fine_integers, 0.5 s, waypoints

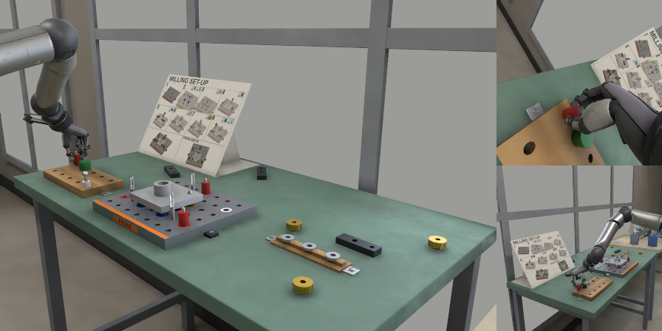R 537 10 52, 0 0 -100, 100 0 0, 15, tips 13 23 104, 20 51 105, 5 51 105, -8 34 48. Base. Camera -369 -1129 421, 83 49 -28, 51 -86 0
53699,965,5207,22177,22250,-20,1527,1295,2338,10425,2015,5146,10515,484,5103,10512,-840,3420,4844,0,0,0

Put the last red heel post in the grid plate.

51419,-4679,11928,22187,22239,-15,22,1294,3637,10026,1900,4499,10315,452,4468,10279,-841,3594,4630,-1,10,0
